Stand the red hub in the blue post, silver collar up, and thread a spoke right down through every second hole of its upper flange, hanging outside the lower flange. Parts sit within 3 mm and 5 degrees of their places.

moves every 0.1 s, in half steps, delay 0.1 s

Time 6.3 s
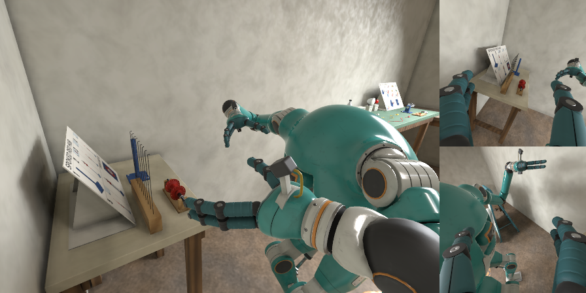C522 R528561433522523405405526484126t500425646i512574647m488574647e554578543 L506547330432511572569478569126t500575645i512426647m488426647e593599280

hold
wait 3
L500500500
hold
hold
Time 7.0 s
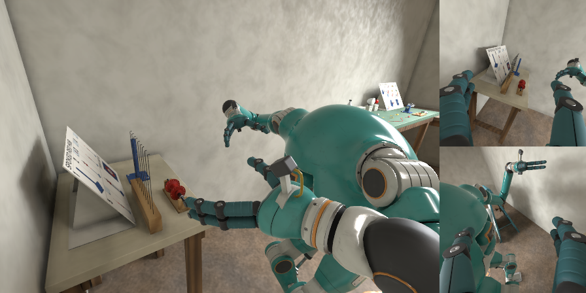C522 R528561433522523405405526484126t500425646i512574647m488574647e554577544 L506547330432511572569478569126t500575645i512426647m488426647e593599280

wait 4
R494498496498502494500t500503500i500497500m500497500
R490496490499504484500t500512500i500489500m500489500
R483490483497508472500i500488500m500488500
R475486477494512460500t500510499i500489499m500489499
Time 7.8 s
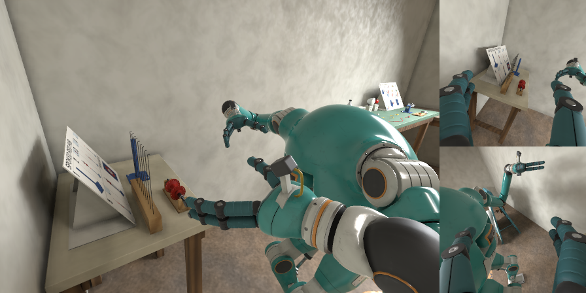C522 R527560432522521405406531485121t500430646i512569647m488569647e553576544 L506547330432511572569478569126t500575645i512426647m488426647e593599280

R469482471492514450500t500507499i500490499m500490499
R468480466493516444500t500506500i500489500m500489500
R467480468493516446500t500506500i500488500m500488500e476464499
R473484475494512454500t500506500i500487497m500487497e480468499
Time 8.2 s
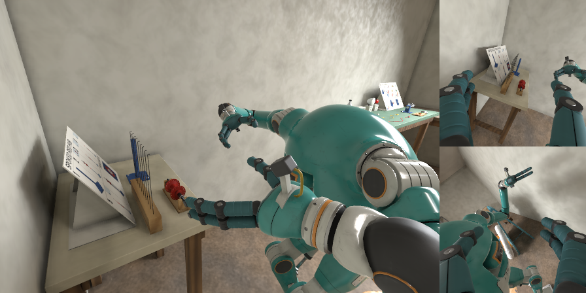C522 R520556426518510402422562492095t500442645i512554646m488554646e548571543 L506547330432511572569478569126t500575645i512426647m488426647e593599280

R481488481496510468500t500508500i500488492m500488492
R487494487497506480500t500508500i500487485m500487485
R494498494498504490500t500509498i500488488m500488488
Rt500509494i500491492m500491492
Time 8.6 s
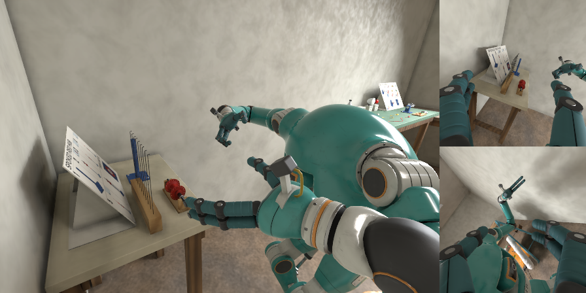C522 R516553421513503401441580495069t500450646i512536638m488536638e544565543 L506547330432511572569478569126t500575645i512426647m488426647e593599280

R500500500500500500500t500509490i500497497m500497497
Rt500512487i500497499m500497499
Rt500511490
Rt500507497
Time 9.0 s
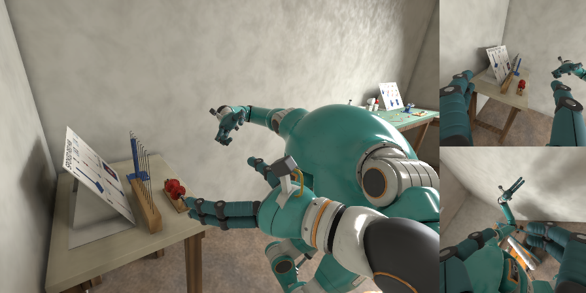C522 R515553421512503401442581495048t500464635i512528630m488528630e544565543 L506547330432511572569478569126t500575645i512426647m488426647e593599280

Rt500495504
R500498500498500498500t500499499
R496496500498502492500t500501497
R490492498497506484500t500504496
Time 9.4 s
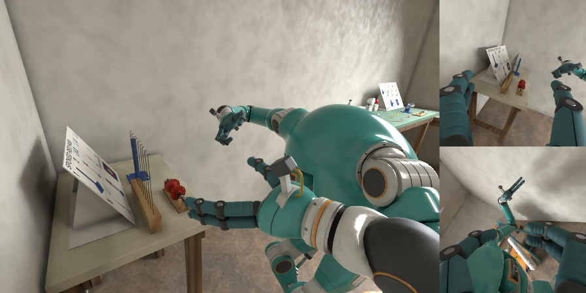C522 R515553421512502401442581495043t500466633i512527630m488527630e544566543 L506547330432511572569478569126t500575645i512426647m488426647e593599280

R482488495493508474500
R476484493492510466500t500503500
R468480492490510457500t500502500e488506495
R462478492488512447500e484510491
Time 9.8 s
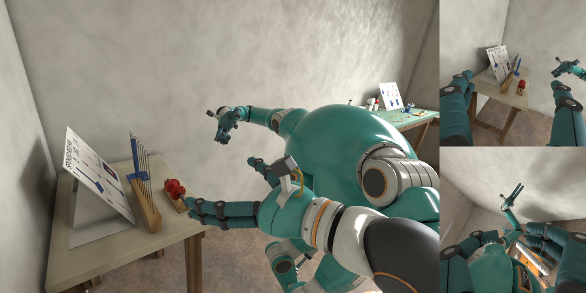C522 R511551420506497400458590494039t500471629i512527630m488527630e543565543 L506547330432511572569478569126t500575645i512426647m488426647e593599280

R454480494485514437500
R448482496481516431500
R440486495480516423500
R434492497478516417500
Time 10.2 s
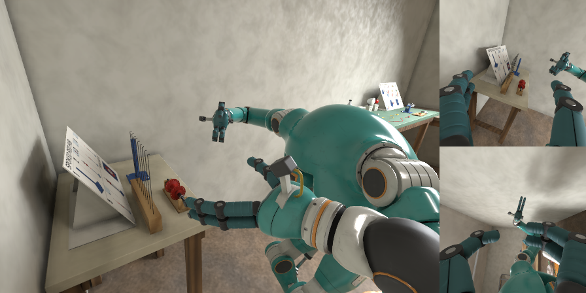C522 R502546418493486401500599486038t500472629i512527630m488527630e540567541 L506547330432511572569478569126t500575645i512426647m488426647e593599280

R430500499476518411500
R428510503474518407500
R426520504473518403500
R426530504471520401500e478504491
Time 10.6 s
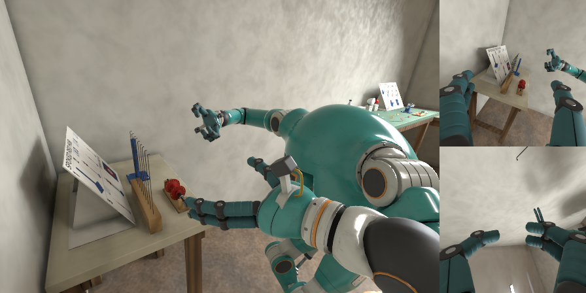C522 R486546418469483406558575467038t500472629i512527630m488527630e536568539 L506547330432511572569478569126t500575645i512426647m488426647e593599280

R428542507469522398500e477498489
R433554511467524400500e478498489
R441564511467526400500e478498489
R449572514469530402500e477496487
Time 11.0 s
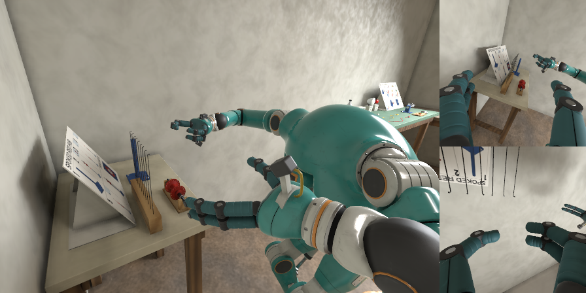C522 R470556420446495416584508446038t500472629i512527630m488527630e531569537 L506547330432511572569478569126t500575645i512426647m488426647e593599280

R457578516468532404500e477496485
R469582519470534410500e480496489
R479584519474538415500e478494489
R489582522476540421500e479492487
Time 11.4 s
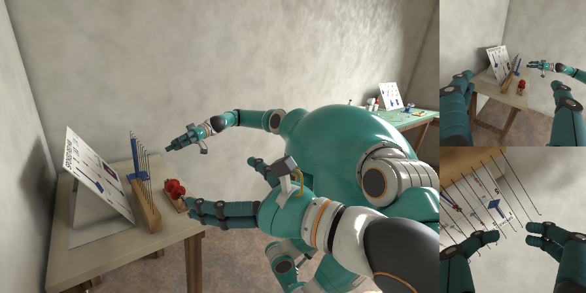C522 R460573423433522429550443435038t500472629i512527630m488527630e527568534 L506547330432511572569478569126t500575645i512426647m488426647e593599280

R497578522479540427500e480492489
R505574524483540433500e482492489
R509566524487540441500e482492489
R513558525490538449500e484494489
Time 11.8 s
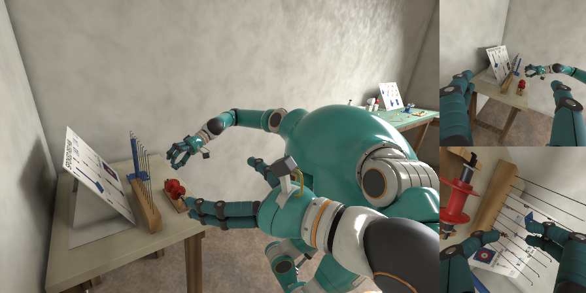C522 R460591429434550444492421439038t500472629i512527630m488527630e522567531 L506547330432511572569478569126t500575645i512426647m488426647e593599280

R515550523492534456500e486492489
R515542521496530464500e488494491
R515534519497526470500e490496494
R513526515499522476500e490498494
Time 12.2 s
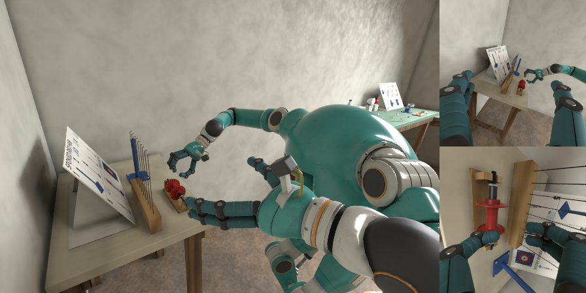C522 R463603434441569458451428451038t500472629i512527630m488527630e520566530 L506547330432511572569478569126t500575645i512426647m488426647e593599280

R512518511499516484500e494498496
R508512506500510490500e496498498
hold
R500502500500502498500
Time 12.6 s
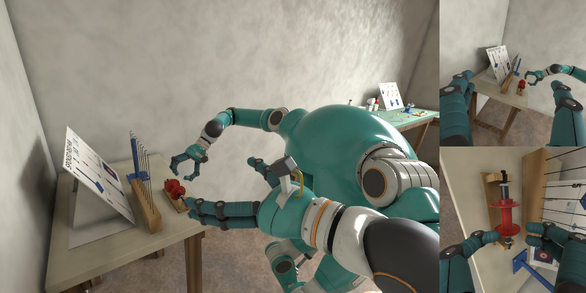C522 R466607437446576465436435458038t500472629i512527630m488527630e519565529 L506547330432511572569478569126t500575645i512426647m488426647e593599280

R500500500
hold
hold
hold
R500508496
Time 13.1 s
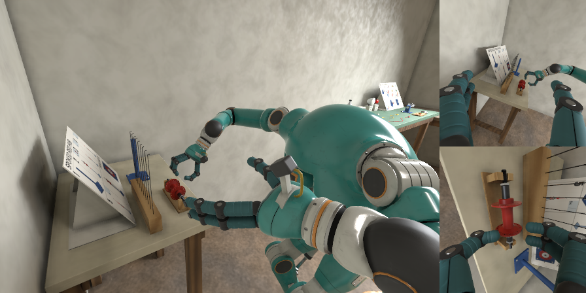C522 R466607437446577466435436459038t500472629i512527630m488527630e518565529 L506547330432511572569478569126t500575645i512426647m488426647e593599280

R498520492500498500500
R492530490
R487536487500498500500
R481538485
